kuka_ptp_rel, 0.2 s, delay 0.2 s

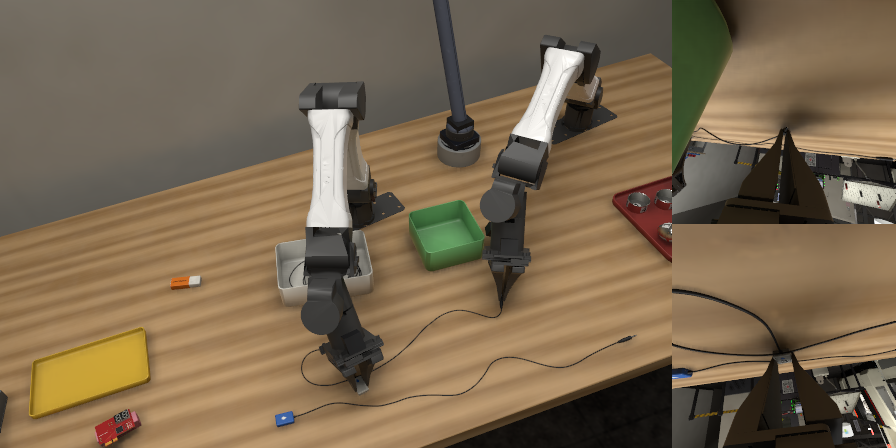R joints -33 15 118 13 71 -26, 424 -489 833, 62 -1 -79, 2 100 0, 19. L joints 58 47 70 23 104 17, 395 -175 833, 54 -39 -75, 59 81 0, 5. Camera 910 -663 1738, -66 24 -71, 44 89 -11

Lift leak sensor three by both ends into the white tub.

R: PTP_REL {A1 0.00, A2 -0.99, A3 -1.31, A4 3.70, A5 0.00, A6 -0.04}
R: GRIP(8.7)
L: PTP_REL {A1 0.00, A2 -0.39, A3 -1.29, A4 2.43, A5 0.00, A6 -0.06}
L: GRIP(0.0)
